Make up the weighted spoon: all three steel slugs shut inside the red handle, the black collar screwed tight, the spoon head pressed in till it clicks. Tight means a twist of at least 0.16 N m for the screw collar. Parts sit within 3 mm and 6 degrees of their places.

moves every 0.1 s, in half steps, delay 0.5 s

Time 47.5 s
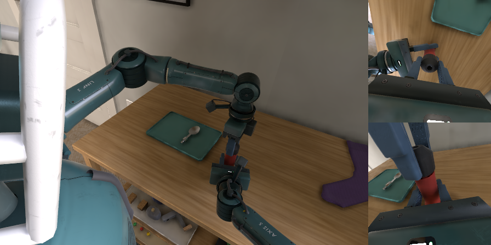C539 R542640371519526595598500480035e567605256 L540623365501600500560500580039e466564380

R497502500499486498500 L501500502500622500500
R496502498500486500500 L500502500500622500500
R496502498499488498500 L500502500500624500500e503508500
R494502499499488498500 L500500500500624500500
R494502499499486498500 L500502500500624500500
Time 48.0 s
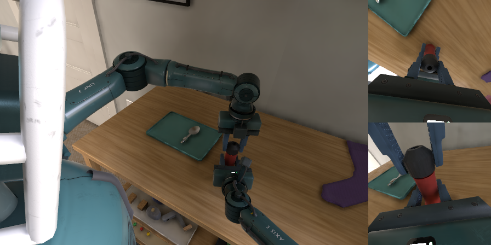C539 R541640371508525596600500492035e568604254 L540623365501600500598499480039e466567381

R494502499499486498500 L500502500502622499500e501508502
R494502499499486498500 L500502500500622500500
R496502498500486500500 L502502499500624500500e502502499
R496502498499486498500 L502502499500624500500
R496502498500486497500 L502502499500624500500
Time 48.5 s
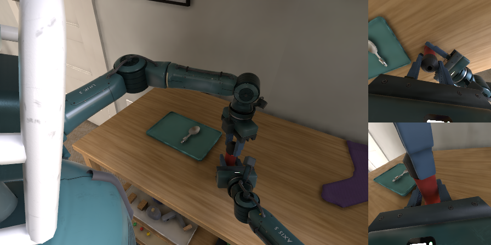C539 R540640371497525597600500504035e568603252 L540623365501600500525500403039e466569381

R496502501500486497500 L501502502500622500500e498506501
R497502500500488497500 L501500502500622500500
R497502500500488497500 L500502500500624500500
R496502498500486497500 L500500500500624500500e500502500
R496502498499486498500 L502500499500624500500
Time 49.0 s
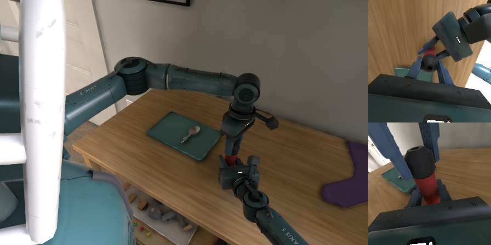C539 R539640371485525595599500516035e568604250 L540623365500600500423500436039e467571381

R497502500499486498500 L503502500500624500500
R499502498500488497500 L503502500500624500500e500506500
R496502498500488497500 L500502500499622498500
R496502498500488497500 L500502500500614500500
L501502502500574500500e500502500
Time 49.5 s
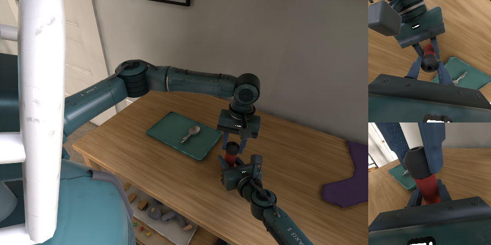C539 R538640371473525593596500528035e568606249 L540623365500600501409500541039e467572381

hold
R499502498500498497500
L501500502500500500500
hold
hold
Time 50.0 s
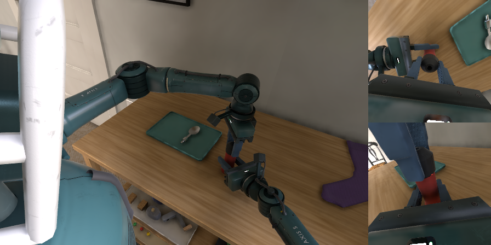C539 R538640370463525589592500538035e567607250 L540623365501600501495500600039e467574381

R500502500500504497500 L501500502500448500517
R501502502500510497500 L501500502500398500500e502496499
R503502500502514499500 L500500500500378500500
R504502502500514500500 L500500500500378500500e497490500
R504502502500514500500 L498502501500376500500
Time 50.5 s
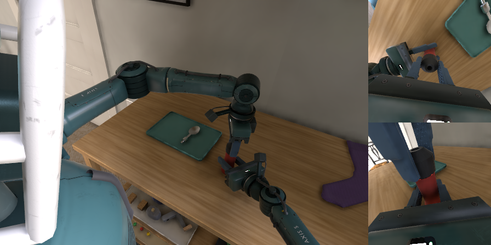C539 R538640370462525589592500540035e567607250 L540623365501600500509500600039e467574381

R504502502500514500500 L498500501500376500500
R504502502500514500500 L500500500497376500500e498498501
R504502502500514500500 L502500499497378500500
R505502504500514500500 L501500502500378500500
R505502504500514500500 L500500500501378502500e500490497
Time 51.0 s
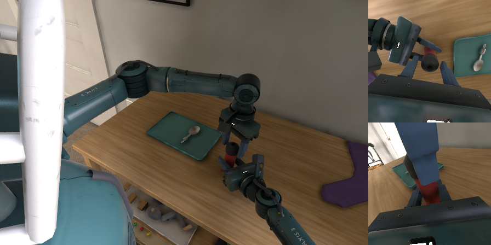C539 R538640370469525592595499532035e567606249 L541623365501600501435500576056e467573381

R505500504500514500500 L500500500500376500500
R504500502502516499500 L500500500500376500500
R504500502502516499500 L500502500498376501500e497494500
R504502502500514500500 L500500500498376501500
R504502502500512500500 L501500502500378500500
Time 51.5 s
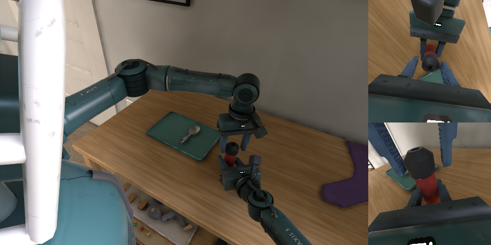C539 R539640371480526595598500521035e568604250 L540623365501600500403501474056e467572381

R504500502500512500500 L500500500500378500500e499490498
R506500501500514500500 L500500500500378500500
R506500501502514499500 L500500500500376500500
R503500500502514499500 L500502500500376500500e499492498
R503502500500514500500 L500500500500378500500
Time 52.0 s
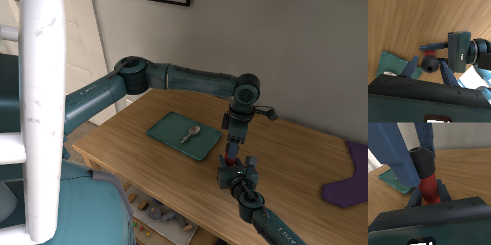C539 R540640371492525596600499509035e568603251 L540623365501600500483500402056e467570381

R503502500500514500500 L500498500499378498500
R503502500500512500500 L500500500499376498500e497488500
R503502500500512500500 L500500500500376500500
R503500500500514500500 L500500500498378501500
R503500500500514500500 L501500502500378500500e502490496
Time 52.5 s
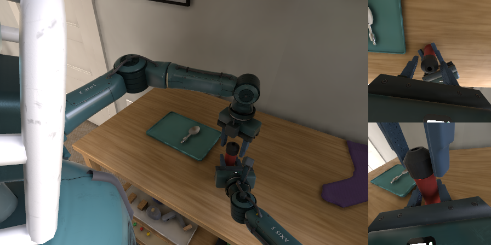C539 R541640371503525597600499497035e568603253 L540624365501600501581500442056e467568381

R503500500500512500500 L501500502500384500460
L499500498500426500460
L499502498500472500460
L500500500500496500460
L501500502500500500490
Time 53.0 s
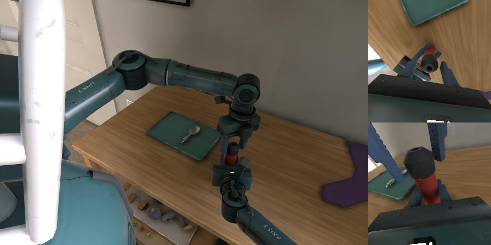C539 R542640371515526595599499485035e567604255 L540623365501600500588499547056e466566380

R500500500502502499500 L501500502500502500490
L501500502500502500490
hold
hold
hold
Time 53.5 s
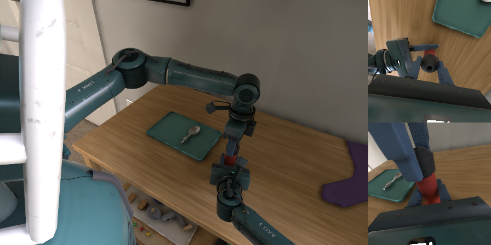C539 R542640371520526595598500479035e567605256 L540623365500600500550500587040e466564380

hold
R497500500500494500500 L500500500500548500500e496498501
R497500500499488498500 L500500500500598497500
R497500500500486497500 L500500500500622500500
R496500501500488500500 L500500500500624500500e501510502
R497502500500488500500 L500500500500624500500
R497502500499486498500 L500500500500624500500
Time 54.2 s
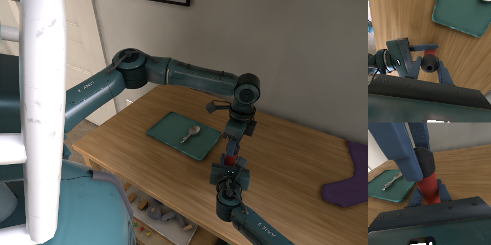C539 R542640371521525594598500479035e566605257 L540623365500600500550500586039e467564380

R497502500499486498500 L500500500500622500500e501508502
R497502500500486500500 L500500500500622500500
R497502500500486500500 L500500500500624500500
R497502500499488498500 L500500500500624500500e503506500
R497500500499488498500 L500500500500622500500
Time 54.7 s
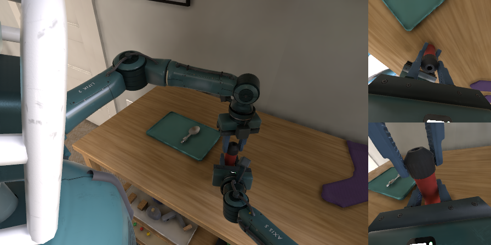C539 R541640371511525596599499489035e567604254 L540623365501600500600499503039e466567380

R497500500500486500500 L500500500500622500500
R496500501500486500500 L500500500500624500500e504506499
R497502500499488498500 L500500500500624500500
R497500500500488497500 L502500499500624500500
R496502498499486498500 L502500499500624500500e502502499
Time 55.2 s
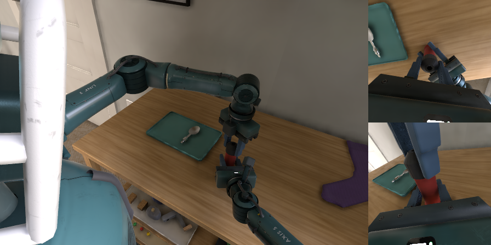C539 R540640371499525597600500502035e568603252 L540624365501600500546500411039e466569381

R496502498499486498500 L500500500500622500500
R494502499500488497500 L500500500500622500500
R496502501500488497500 L500500500500624500500e500504500
R496502498499486498500 L500500500500624500500
R496502498499486498500 L502500499500624500500
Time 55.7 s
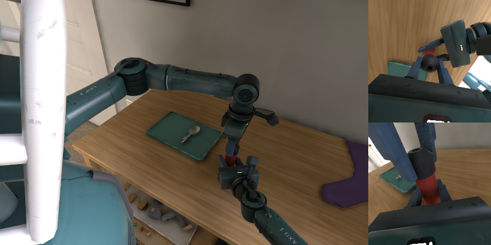C539 R540640371487525596599500513035e568603250 L540624365501600500440501420039e466571381

R496502498500486497500 L500500500500624500500e500504500
R496502501500486497500 L501500502500622500500
R494502499499488498500 L501500502500622500500
R496502498499488498500 L500500500500624500500e500502500
R496502498500488497500 L500500500502616499500
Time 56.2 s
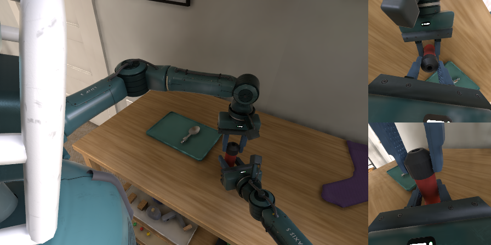C539 R539640371476525594597500525035e568605249 L540624365501600500402501520039e466572381

R496502498500490497500 L500500500500574500500
L500500500500530500500
hold
R500502500500498500500
hold
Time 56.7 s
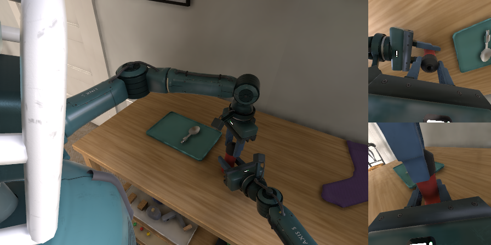C539 R538640371465525590593500536035e567607249 L540624365501600500475500597039e467574381

hold
L500502500500502500512
hold
hold
hold
L500496500
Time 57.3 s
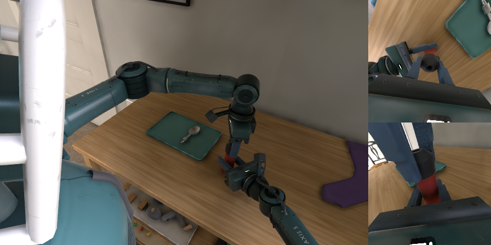C539 R538640370462525589592499539035e567607249 L540624365501600500507500600039e467574381

L500484500497490502500
L498470501494480505500
L492460506493470508500
L481456515492462509500
L459468539491458512500e472482519
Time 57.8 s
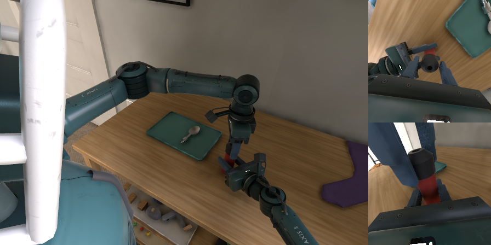C539 R538640370461525589592499540035e567608250 L540624365501600500508500600051e467574382

L439490562490458513497
L430514569491458514500
L431530568493460513495
L434542565494460515500
L436550564493460518496e454520525
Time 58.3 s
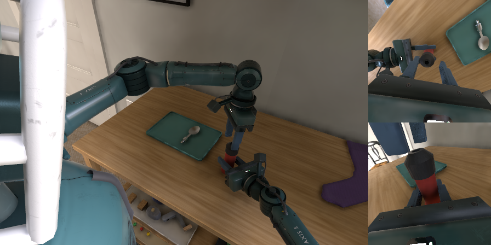C539 R538640370461525589592499540035e567608250 L538615367496600494483505598051e467571381

L435554563493460518500
L438552560495460516500
L448546550497466515500
L460538540498474514500
L474530525500482510500
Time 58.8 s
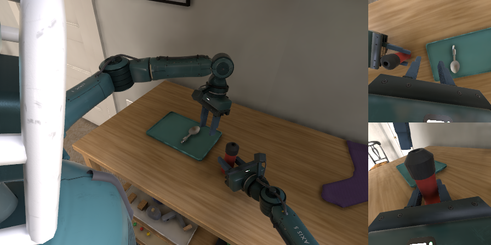C539 R538640370461525589592499540035e567608249 L520621385488598483447508584040e453574391

L485522514499488506500
L493514508500494503500
hold
hold
hold
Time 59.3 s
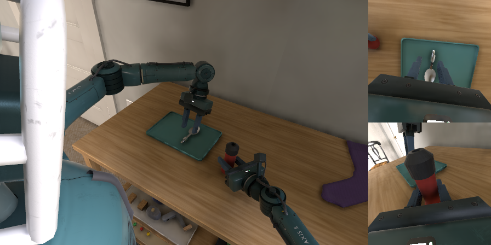C539 R538640370461525589592499540035e567608249 L506633399481595475423501564039e444580395

L499530498500496500488
L496556498502494499500
L494556499
L497534500e500510500
L500516500e503500500
hold
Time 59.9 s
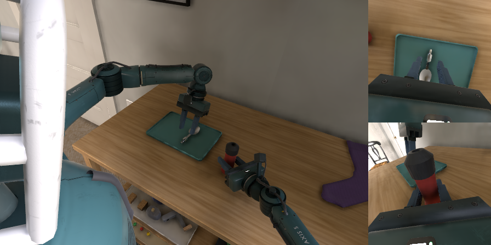C539 R538640370461525589592499540035e567608249 L505636400480594474421500561039e443582396

hold
L500498500500500500473
hold
hold
hold
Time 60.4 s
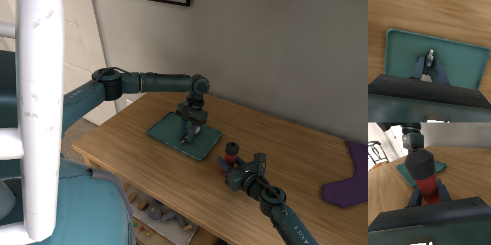C539 R538640370461525589592499540035e567608250 L504646400481595474419500559027e442586396

hold
hold
L501490502
L504474499502502496500
L517452492508508474500
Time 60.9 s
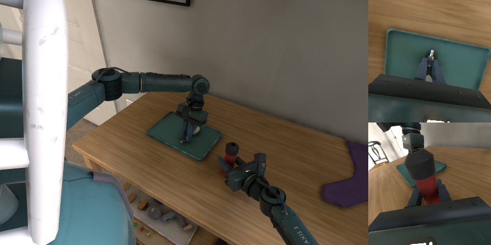C539 R538640370461525589592499540035e567608249 L504646400481595474419500559014e442586396

L528436484514516449500
L541434471520522437500
L551440458526524435500
L558448451530522437500e443492508
L560450447531522438500e458492504
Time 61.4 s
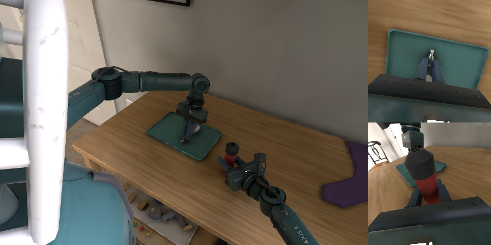C539 R538640370461525589592499540035e567608249 L505644400482595474420501559014e442585396

L560450447535520440500
L560448447539518442500
L557446446543516444500
L557444446546516445500
L555444447550512447500
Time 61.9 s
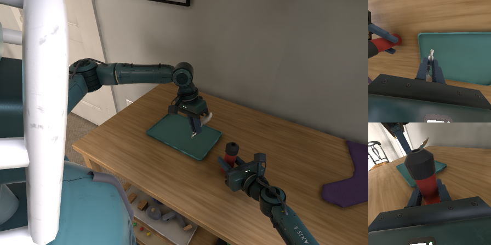C539 R538640370461525589592499540035e567608249 L516628391530595493440525576014e424581400

L553446447548508451500
L543462454536504462500
L532482466525502476500
L520502480513500487500
L511510489
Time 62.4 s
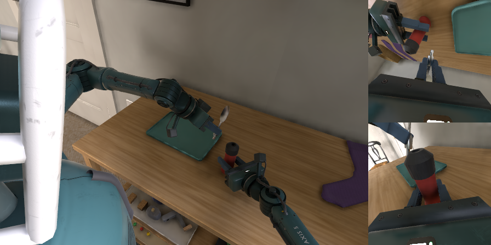C539 R538640370461525589592499540035e567608250 L531614377574565514466518592014e422582400

L505512496
L502508499
hold
hold
hold
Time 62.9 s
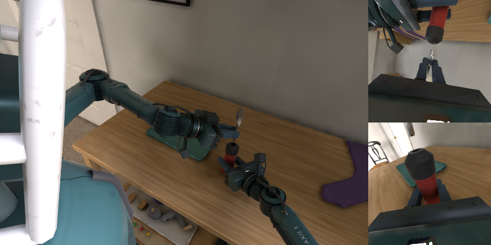C539 R538640370461525589592499540035e567608250 L541606365590535525473500596014e432589398

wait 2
L497502502
L495504504
L495506504
L498508501
L500512500
L500514500
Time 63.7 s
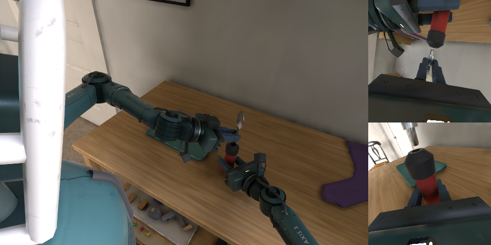C539 R538640370461525589592499540035e567608250 L541608365590535525473500596014e433590398

hold
hold
hold
L498514501
L498524501
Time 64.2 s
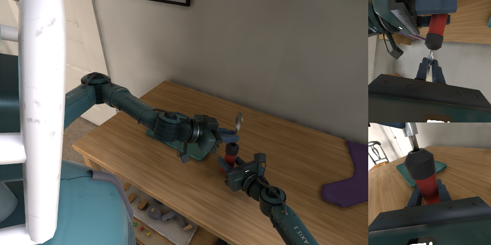C539 R538640370461525589592499540035e567608250 L541610365590535525473500596014e432591398

L500532500
L500532500
L498534501
L500530503498500507500
L500528503
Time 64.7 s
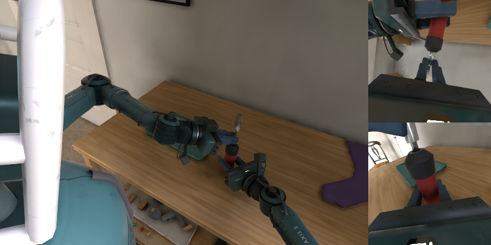C539 R538640370461525589592499540035e567608250 L541611365591534525473500596014e432592398

L500526503
L498516501498498504500
L497506502
L498502501500500503500
hold
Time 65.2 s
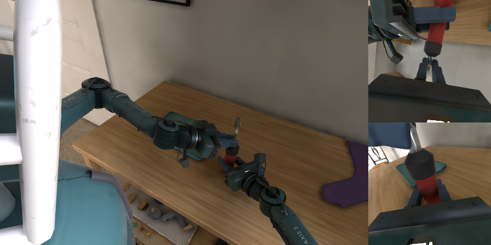C539 R538640370461525589592500540035e567608250 L541613365591531525473500596014e431595398

L498500501
hold
hold
R500502500500500500523 L500502500498500501520
hold
